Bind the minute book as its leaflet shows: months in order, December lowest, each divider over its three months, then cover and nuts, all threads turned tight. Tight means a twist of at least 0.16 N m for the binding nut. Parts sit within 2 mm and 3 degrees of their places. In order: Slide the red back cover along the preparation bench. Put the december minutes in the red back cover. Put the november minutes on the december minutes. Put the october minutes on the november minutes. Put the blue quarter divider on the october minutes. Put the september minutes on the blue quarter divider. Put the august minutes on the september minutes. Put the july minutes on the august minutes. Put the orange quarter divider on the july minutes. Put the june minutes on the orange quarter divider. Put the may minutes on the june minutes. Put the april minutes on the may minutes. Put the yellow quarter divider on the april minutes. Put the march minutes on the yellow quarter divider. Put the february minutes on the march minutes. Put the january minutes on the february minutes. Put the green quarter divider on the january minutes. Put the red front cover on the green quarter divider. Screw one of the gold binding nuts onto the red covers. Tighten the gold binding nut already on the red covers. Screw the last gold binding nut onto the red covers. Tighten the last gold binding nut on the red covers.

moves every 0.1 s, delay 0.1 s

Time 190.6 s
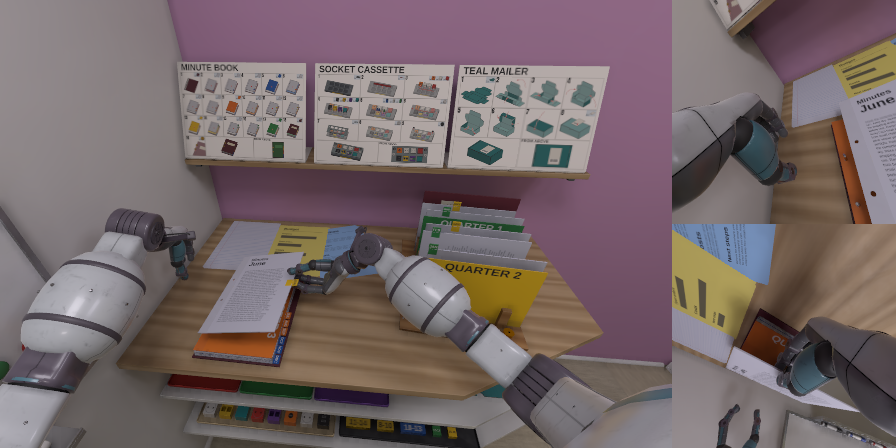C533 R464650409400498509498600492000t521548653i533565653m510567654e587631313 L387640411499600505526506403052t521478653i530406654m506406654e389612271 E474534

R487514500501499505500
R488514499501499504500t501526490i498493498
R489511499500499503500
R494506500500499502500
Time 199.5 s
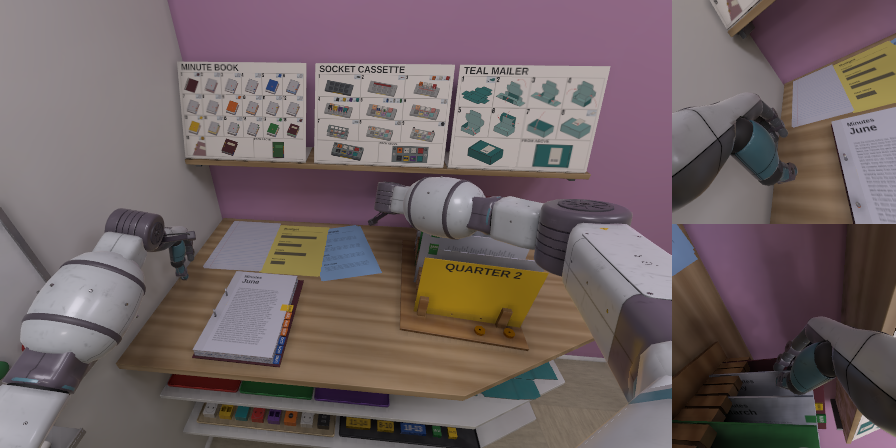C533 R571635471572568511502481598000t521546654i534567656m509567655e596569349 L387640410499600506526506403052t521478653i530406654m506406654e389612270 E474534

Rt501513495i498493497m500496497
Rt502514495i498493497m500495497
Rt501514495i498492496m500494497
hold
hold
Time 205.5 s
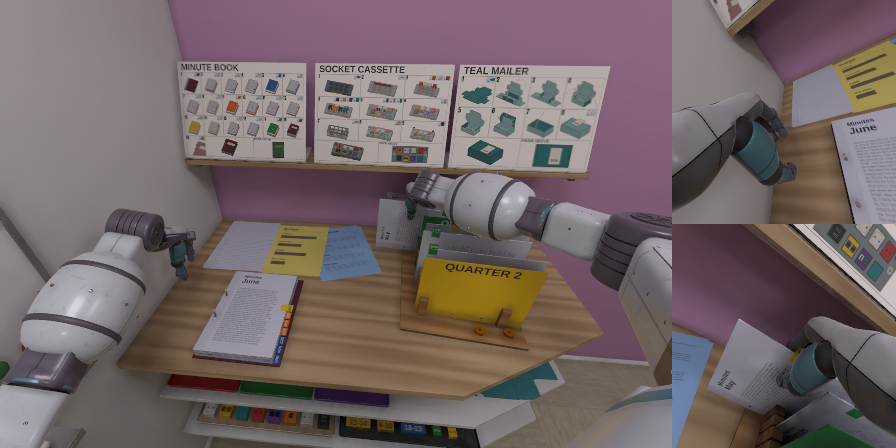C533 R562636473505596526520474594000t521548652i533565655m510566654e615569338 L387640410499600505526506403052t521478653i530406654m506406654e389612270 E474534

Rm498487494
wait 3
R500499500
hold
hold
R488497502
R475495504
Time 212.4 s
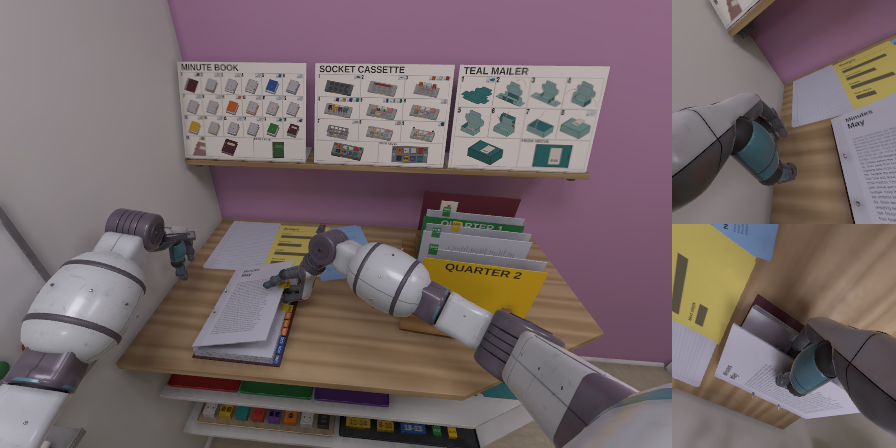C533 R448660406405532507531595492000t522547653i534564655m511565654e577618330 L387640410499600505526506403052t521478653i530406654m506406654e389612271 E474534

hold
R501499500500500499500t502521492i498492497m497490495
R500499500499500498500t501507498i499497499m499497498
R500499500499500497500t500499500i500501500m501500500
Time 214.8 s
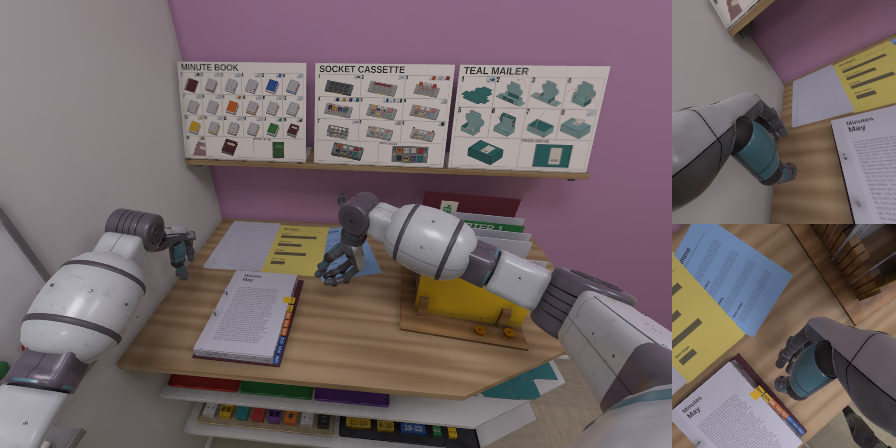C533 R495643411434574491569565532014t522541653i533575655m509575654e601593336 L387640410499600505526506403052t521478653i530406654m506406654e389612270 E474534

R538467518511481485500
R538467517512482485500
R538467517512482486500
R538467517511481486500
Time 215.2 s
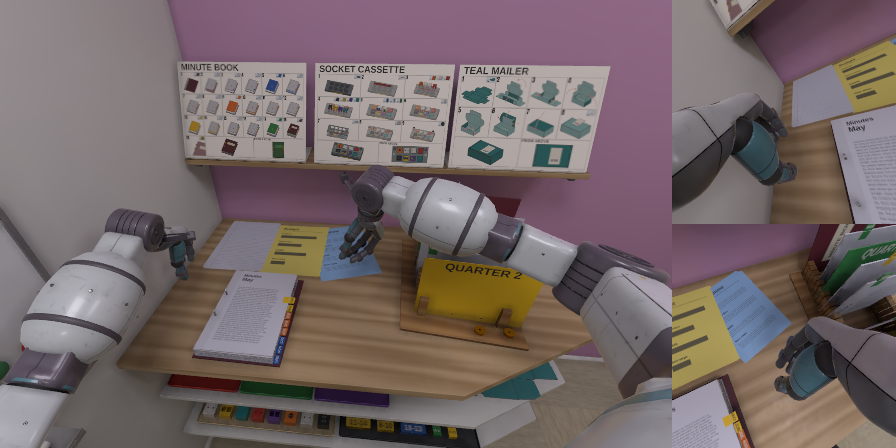C533 R510631417451587489568546557014t522541653i533575655m509575654e609582337 L387640410499600506526506403052t521478653i530406654m506406654e389612270 E474534

R538467517511481485500e519473498
R538469517511482485500e520473495
R538470516511482486500
R542473515511483487500
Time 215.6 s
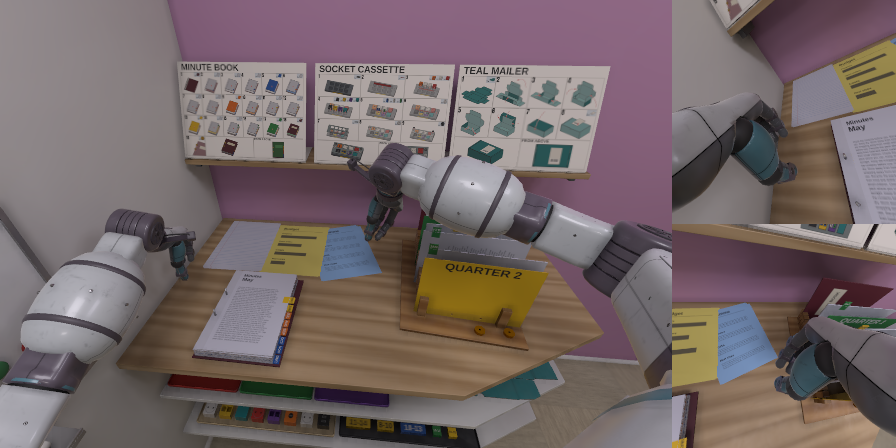C533 R529617426476597494554518582014t522541653i533575655m509575654e617572336 L387640411499600506526506403052t521478653i530406654m506406654e389612271 E474534

R547480514510485488500
R552487513509487490500
R556491511508489491500
R559495510507490492500
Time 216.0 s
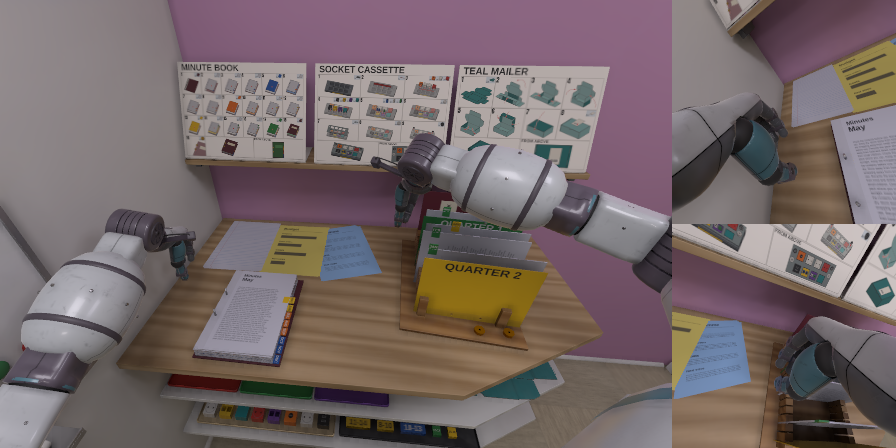C533 R549612431490599502541502591014t522541653i533575655m509575654e630564327 L387640411499600506526506403052t521478653i530406654m506406654e389612271 E474534

R560497510506490493500
R560498509506490493500
R559500508506491493500
R554503504505493495500
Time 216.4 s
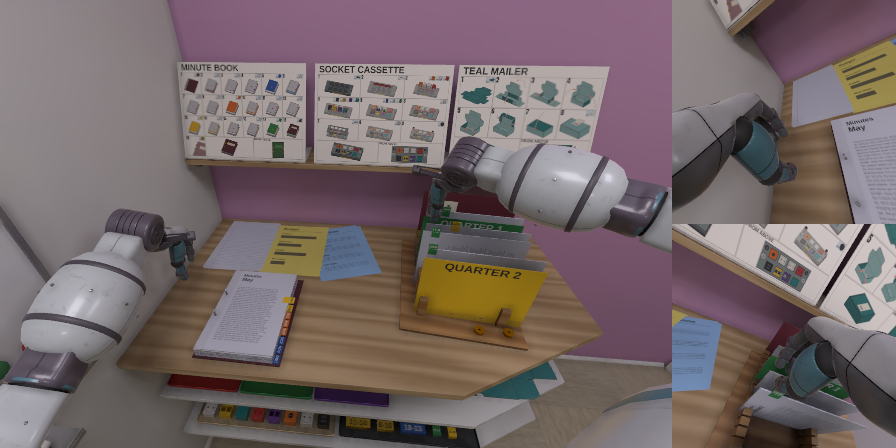C533 R577611436501599511525489596014t522541653i533575655m509575654e642555315 L387640411499600506526506403052t521478653i530406654m506406654e389612271 E474534

R548505501504495497500
R538507498502497498500
R528507497
R514505498
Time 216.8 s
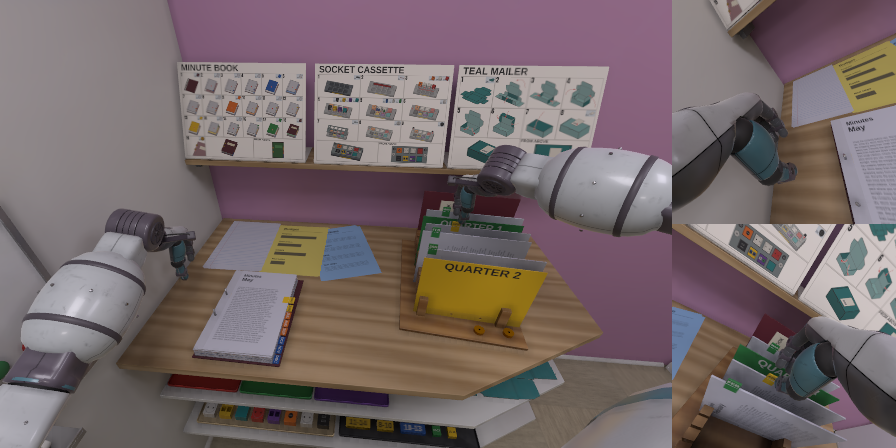C533 R592614435503599513521486597014t522541653i533575655m509575654e648547307 L387640411499600506526506403052t521478653i530406654m506406654e389612271 E474534

hold
hold
R500500500
R500501500
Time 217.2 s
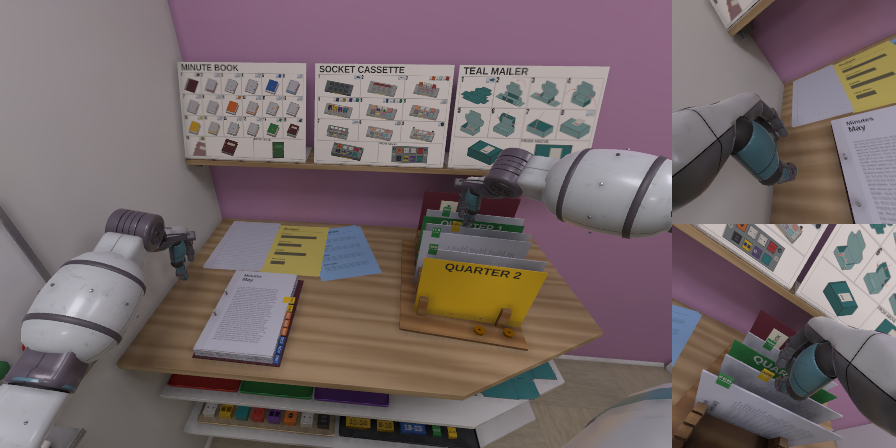C533 R592614435503599513521486597014t522541653i533575655m509575654e649547306 L387641411499600505526506403052t521478653i530406654m506406654e389612271 E474534

R500506500
R499511500
R500517501
R500520501501500500500
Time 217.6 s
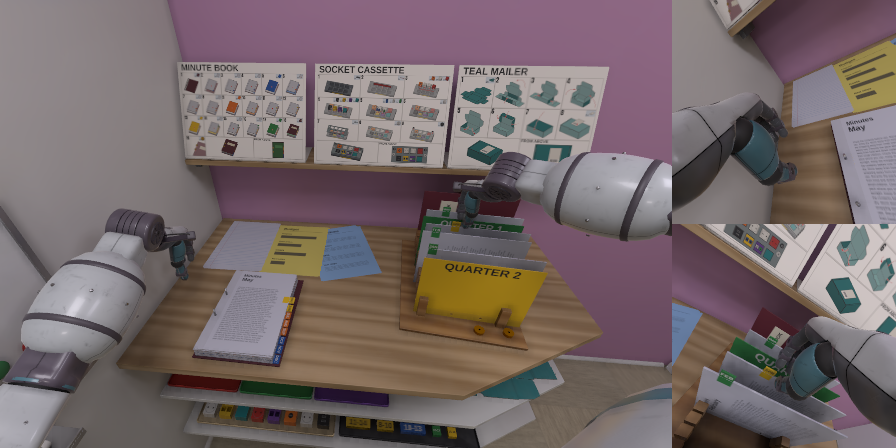C533 R592618435503599513521486597014t522541653i533575655m509575654e648548307 L387640411499600506526506403052t521478653i530406654m506406654e389612271 E474534

R500520500
R500516500
R500509500
hold
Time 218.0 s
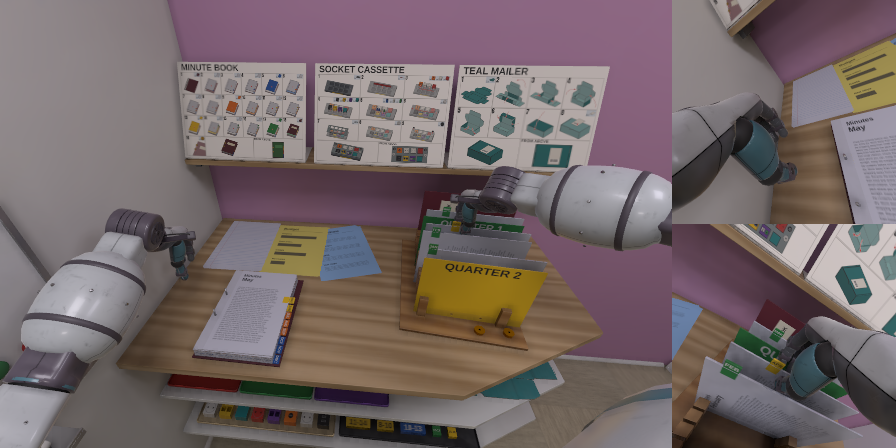C533 R592625435503599514521486597014t522541653i533575655m509575654e648549307 L387640411499600506526506403052t521478653i530406654m506406654e389612271 E474534

Rt499500500
hold
Ri500498500m500499500
Rt500504500i500495500m500495500
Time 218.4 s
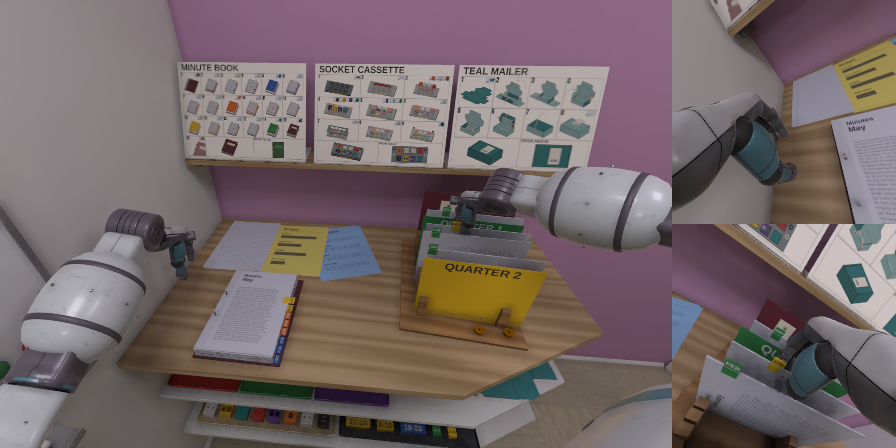C533 R592625435503599514521486597013t521541653i533574655m509575654e648549307 L387640411499600506526506403052t521478653i530406654m506406654e389612271 E474534

Ri500495500
Ri500495500m500495500
Rt500503500i500495500m500495500
Rt500503500i500495500m500495500
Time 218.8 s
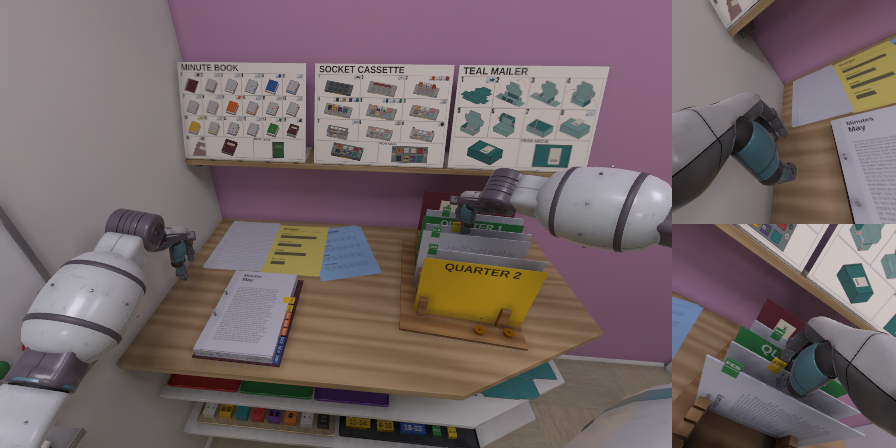C533 R592625435503599514521486597003t522545653i534569655m509569655e648549307 L387640411499600506526506403052t521478653i530406654m506406654e389612271 E474534

Rt500503501i500495500m500495500
Rt500499500i500499499m500499499
Rt501509497i499495498m499495497
Rt502520492i498490496m499491495
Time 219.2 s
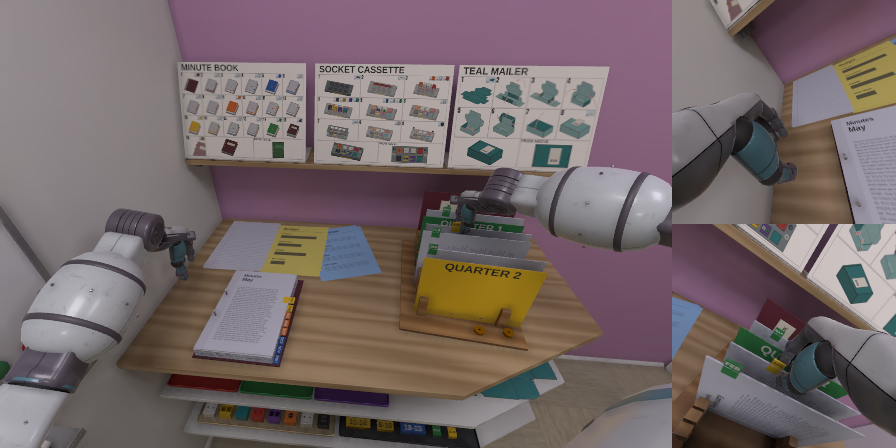C533 R592625435503599514521486597000t522547653i534567655m509567654e648549307 L387641411499600505526506403052t521478653i530406654m506406654e389612271 E474534

Rt503527489i497486494m499487493
Rt503525489
Rt503525489m498487493
hold
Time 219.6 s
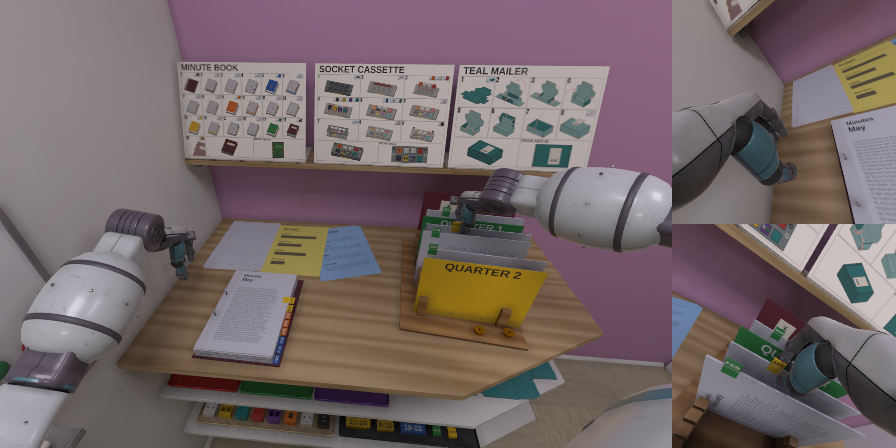C533 R592625435503599514521486597000t522549652i534566654m509566654e648549307 L387640411499600505526506403052t521478653i530406654m506406654e389612271 E474534

Rt503525490m498487494
hold
hold
R500499499
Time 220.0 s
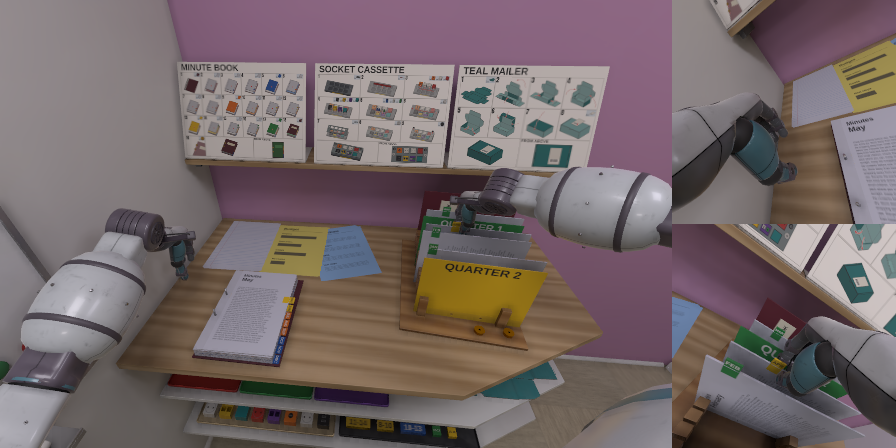C533 R592625435503599514521486597000t522548652i535566654m510566654e648549307 L387640411499600505526506403052t521478653i530406654m506406654e389612271 E474534

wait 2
R492493501
R482487503
R467483506e490509514
R456482509
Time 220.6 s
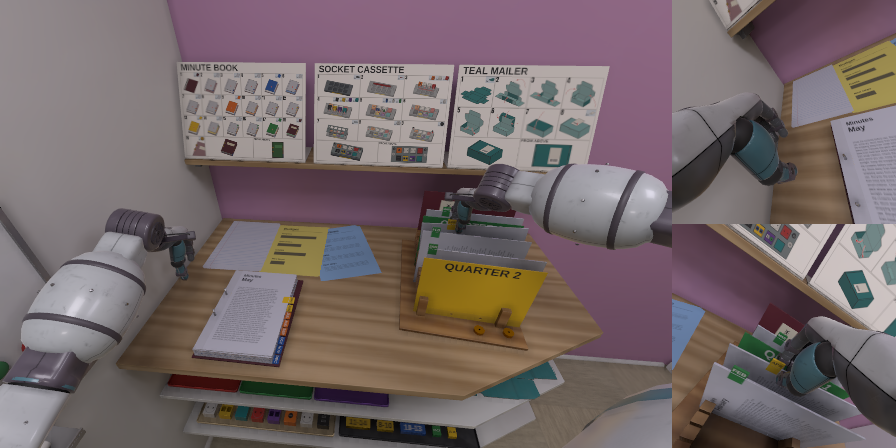C533 R583621437503599514521486597000t522548652i534565654m510566654e645552310 L387640411498600506526506403052t521478653i530406654m506406654e389612271 E474534

R445483511
R439485513
R437487514
R438487514
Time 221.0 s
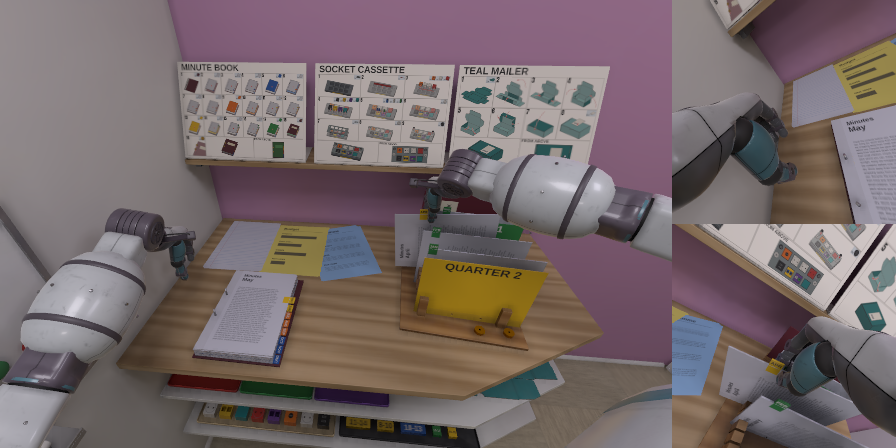C533 R561615441503599514521486597000t522548652i534565654m510566655e634561323 L387640410499600505526506403052t521478653i530406654m506406654e389612270 E474534

R438487513e459519535
R438486513e457515534
R438486512e454513533
R438487512e451512531
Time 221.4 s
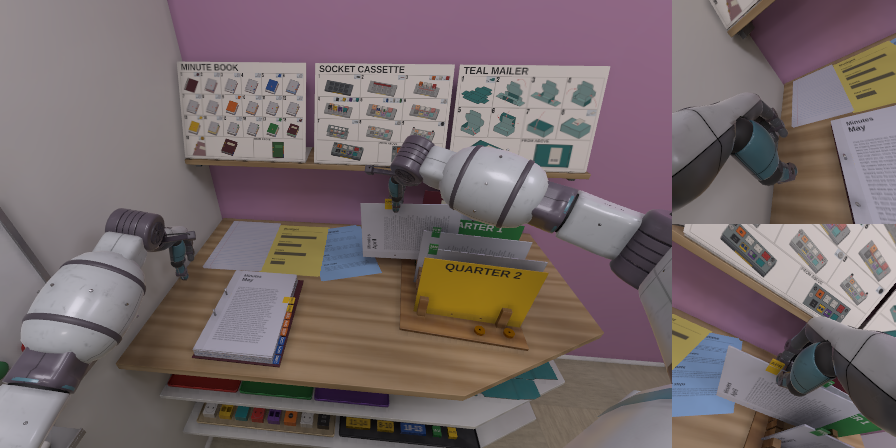C533 R535610447502599514521486597000t522548652i534565654m510566655e616569337 L387640410498600505526506403052t521478653i530406654m506406654e389612270 E474534

R438486512e450509529
R439485510500501501500e449506527
R443484504497503503500t504526489i496488495e452503524
R447481497495505506500e456500520
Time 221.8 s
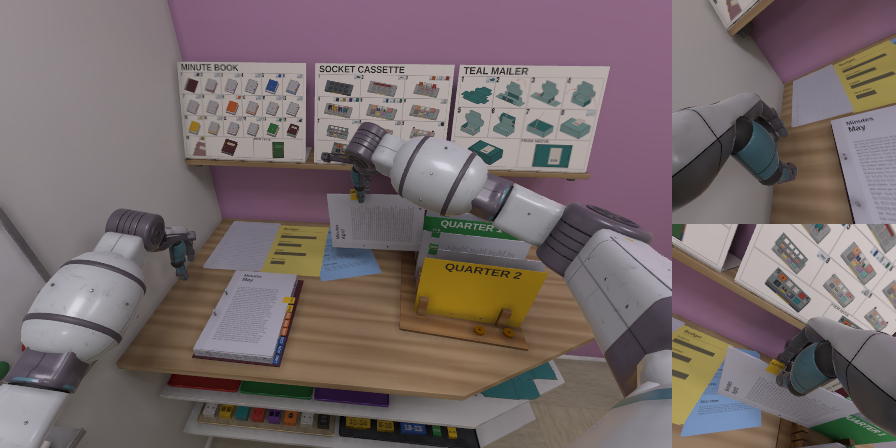C533 R507603450499599511524490596000t522548652i534565654m510566655e595571349 L387640410499600505526506403052t521478653i530406654m506406654e389612270 E474534

R455481488493508510500e464500514
R463484482490511513500e472502509
R475492480488513515500e481505505
R482501481486514517500e488509502
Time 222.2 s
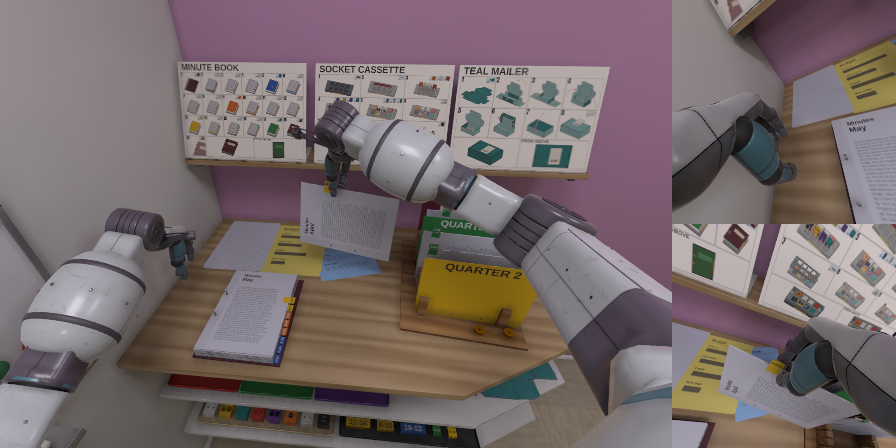C533 R492598443480598498540510591000t522548652i533565654m510566655e582572353 L387641411499600505526506403052t521478653i530406654m506406654e389612271 E474534

R487505482486514518500t505526489m497487492
R489507483486514518500
R490509482486514517500
R490510482485514517500
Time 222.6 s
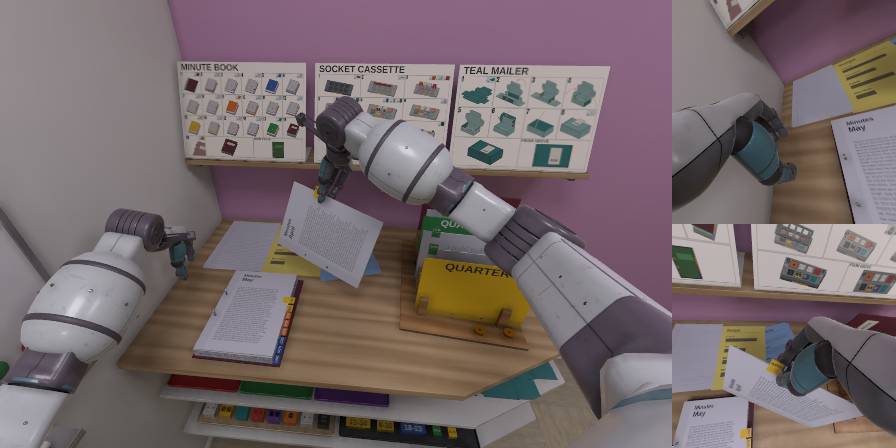C533 R486600436457589487551536578000t521548652i533565654m509566654e581579352 L387640410499600505526506403052t521478653i530406654m506406654e389612270 E474534

R490510482485514518500
R490512482486514518500
R489516481486514518500e507523488
R489522481486514518500
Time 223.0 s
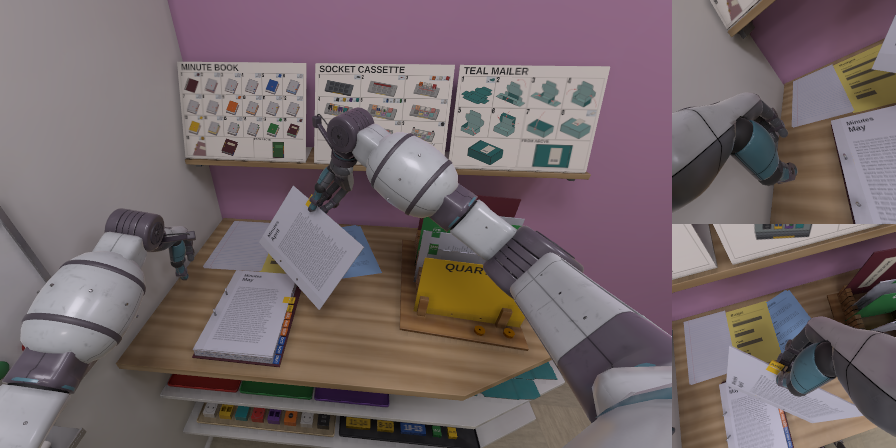C533 R481605428432572482552563557000t521548652i533565654m509566654e583588347 L387640410499600506526506403052t521478653i530406654m506406654e389612270 E474534

R489528481486514518500
R489534480485514518500
R489538480485514518500
R489540480486515518500
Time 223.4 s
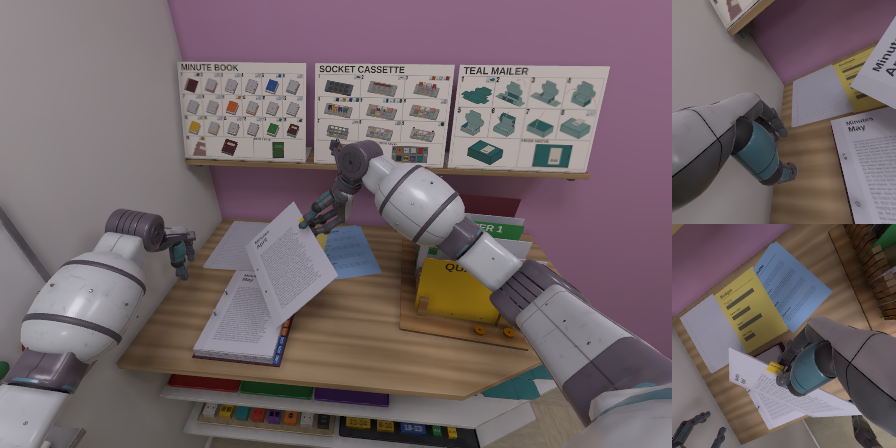C533 R475618419413548487542585531000t521548653i533565654m509566654e586603338 L387640410499600506526506403052t521478653i530406654m506406654e389612270 E474534

R488540480486515518500
R488540479486514519500
R488539480487514518500e505537465
R489538480487513517500e504535465
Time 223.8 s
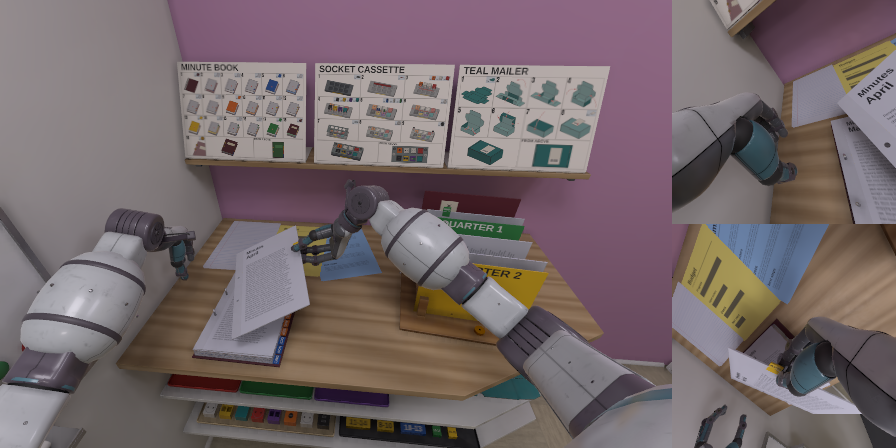C533 R469634412403523500523597506000t521548653i533565654m509566654e588619325 L387640410499600506526506403052t521478653i530406654m506406654e389612270 E474534

R489531483489511515500
R492525487492509511500
R495513493496505507500
R499504497498502503500
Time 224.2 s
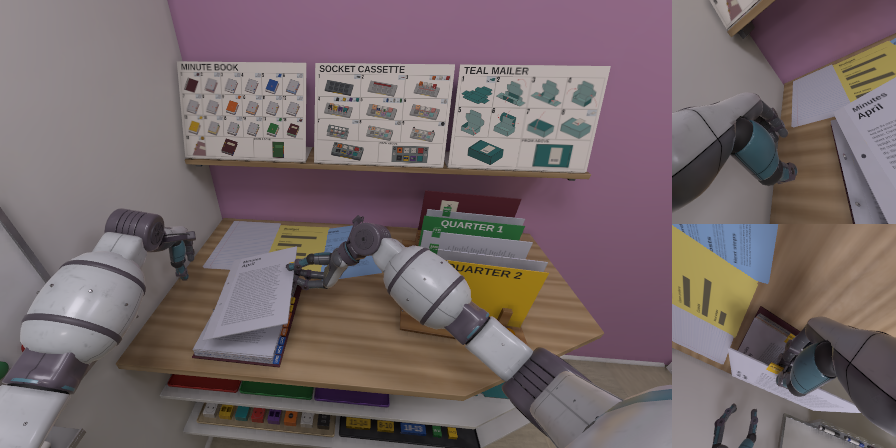C533 R466643406401507511506600493000t521548653i533565654m509566654e588629314 L387640410499600506526506403052t521478653i530406654m506406654e389612270 E474534

hold
hold
R500501500
hold
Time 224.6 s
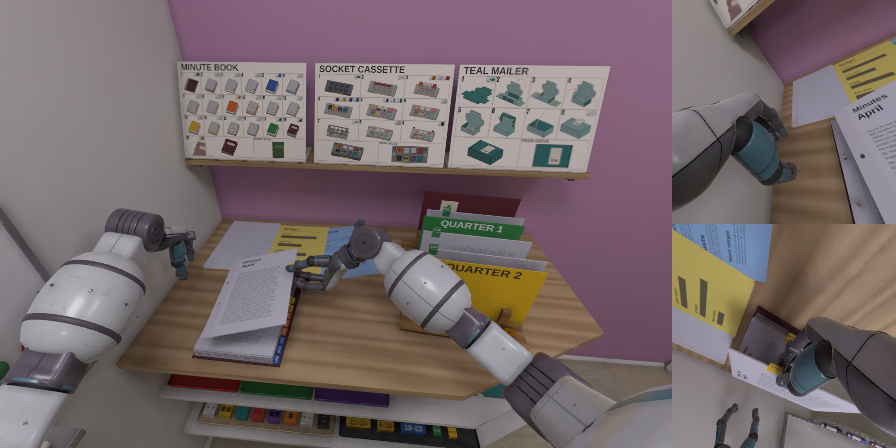C533 R466643406401507511506599492000t521548653i533565654m509566654e588629314 L387640410499600505526506403052t521478653i530406654m506406654e389612270 E474534

R499500500
R499501500
hold
hold
hold
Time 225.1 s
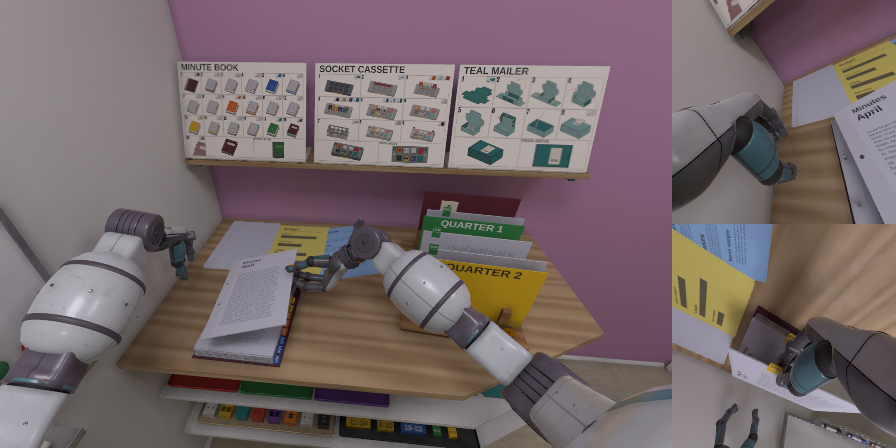C533 R465644406401507511506599492000t521548653i533565654m509566654e588629314 L387640410499600505526506403052t521478653i530406654m506406654e389612270 E474534

R496504499501502500500
R492509498502504500500
R489512497502506500500
R488512498503507500500
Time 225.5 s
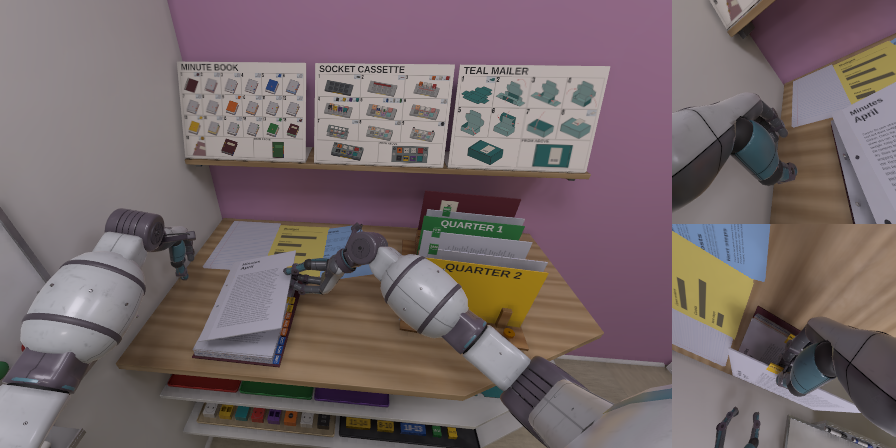C533 R463647406402507516507600494000t521548653i533565654m509566654e587632312 L387640410499600505526506403052t521478653i530406654m506406654e389612270 E474534

R488511499503507500500
R490510499502506499500i498489496m499487494
R494506499501504500500
hold
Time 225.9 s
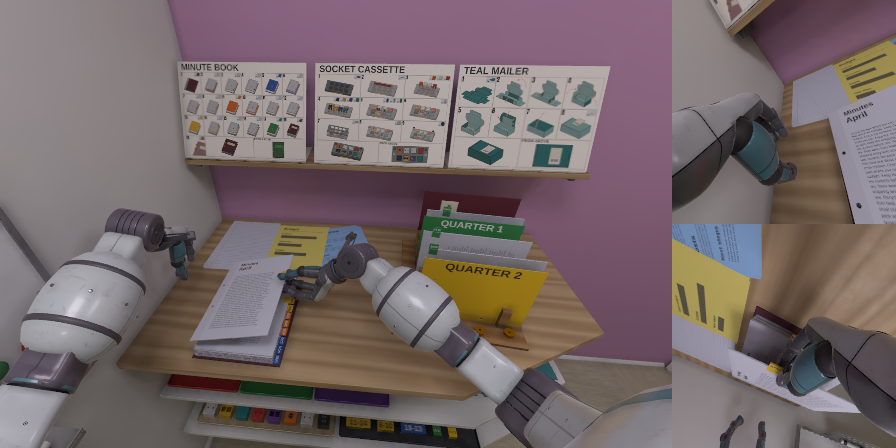C533 R459651406403508524507600497000t522548653i533565654m511566654e584635309 L387640410499600505526506403052t521478653i530406654m506406654e389612270 E474534

hold
R501499500500500500500
R500500499
R500504499498500502500
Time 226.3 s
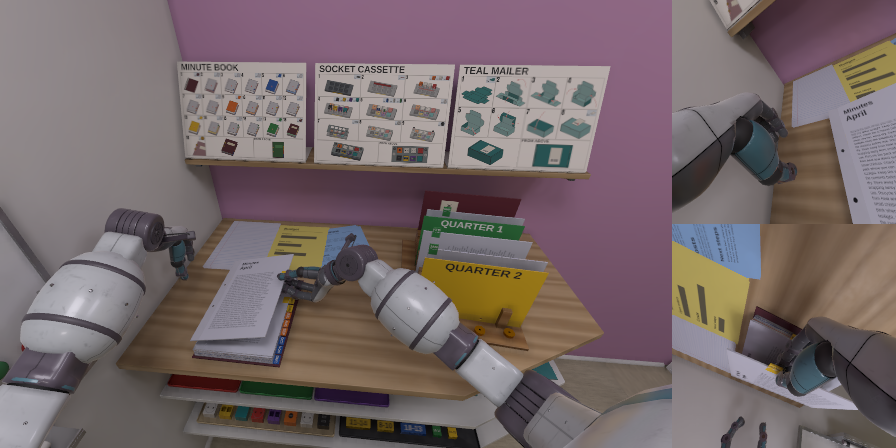C533 R459651406403508524507600497000t522548653i534565654m511566654e584635309 L387640410499600506526506403052t521478653i530406654m506406654e389612270 E474534

R501507499497500503500
R501507499
R501505500
R500506500
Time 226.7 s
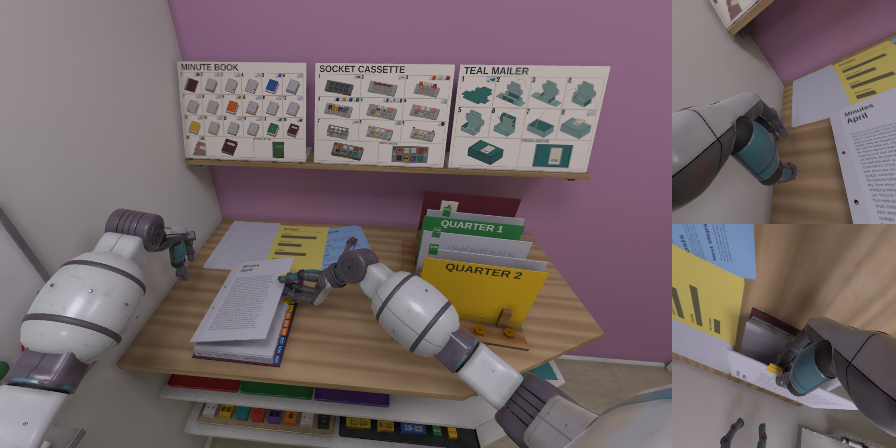C533 R459654406403506524505600495000t522548653i534565654m511566654e584636308 L387640410499600506526506403052t521478653i530406654m506406654e389612270 E474534

R500507500
R499506499499500498500
R499504500499500497500
R499502500500500496500
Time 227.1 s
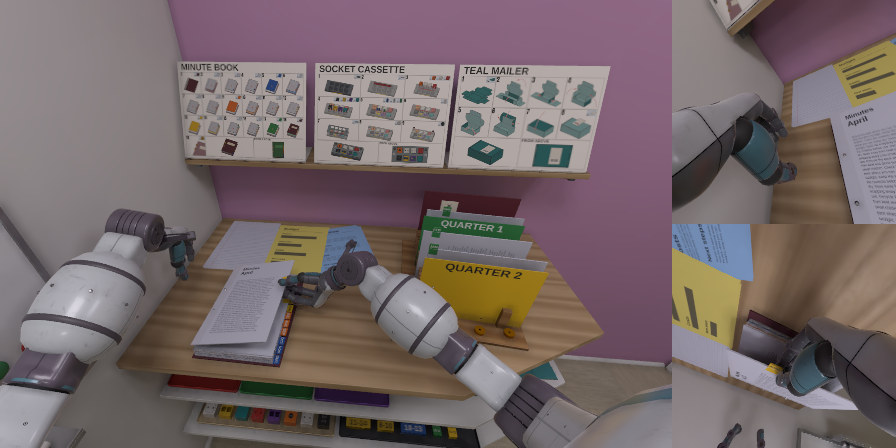C533 R459656406403509524508600494000t522548653i534565654m511566654e583636308 L387640410499600506526506403052t521478653i530406654m506406654e389612270 E474534

R499502500500500496500
hold
hold
hold
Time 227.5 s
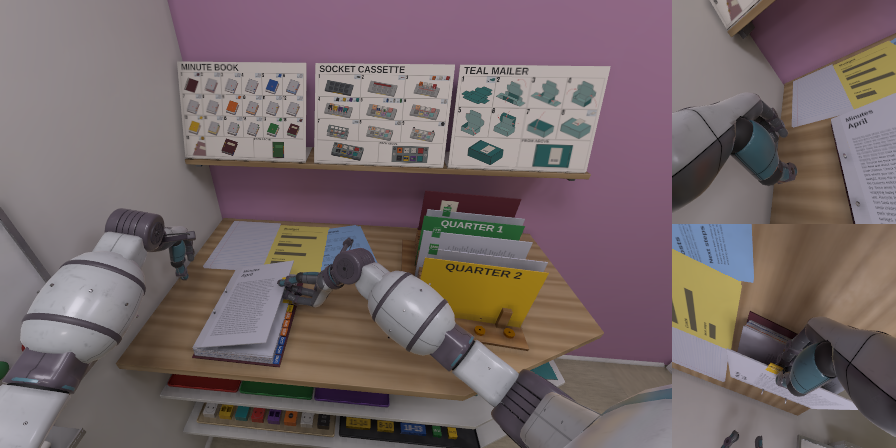C533 R459657406404512524511599494000t522548653i534565654m511566654e583635309 L387640410499600506526506403052t521478653i530406654m506406654e389612270 E474534

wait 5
Rt505528488i498490496m496486493
hold
hold
R501501499499500495500t503514495i498495498m500493496
R501502499499500491500t501500500i499500500m503500500
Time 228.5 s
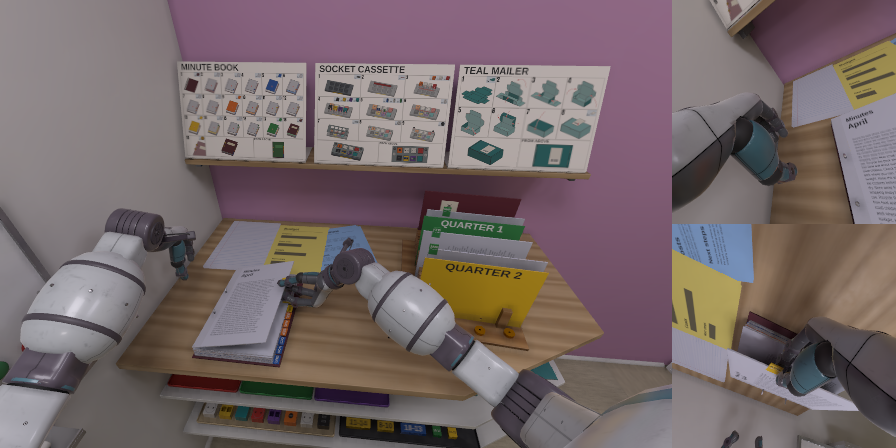C533 R459658405404515524514599493000t522547653i534565654m507566654e582635310 L387640410499600505526506403052t521478653i530406654m506406654e389612270 E474534

R501501499498499487500t500499500i500501500m502500500
R501502499498499485500i500501500m501501500
R502501500498500483500t500500499i500501500m501501500e493484522
R503502500498500483500t500499500
